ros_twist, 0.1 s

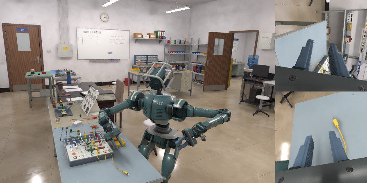R 556 -1 158, 4 72 -69, 92 -29 -25, 30. L 427 368 227, 84 -38 -38, 21 -42 88, 30. Base. Camera 1541 803 846, -81 -55 -23, -57 82 2

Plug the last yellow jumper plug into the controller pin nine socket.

right_twist: {linear: {x: 0.077, y: 0.159, z: -0.148}, angular: {x: 0.11, y: -0.54, z: 0.35}}
right_gripper: {position: 0.030}
left_twist: {linear: {x: -0.032, y: 0.141, z: 0.009}, angular: {x: -0.09, y: -0.09, z: 0.57}}
left_gripper: {position: 0.030}
cmd_vel: {linear: {x: 0.000, y: 0.000}, angular: {z: 0.00}}
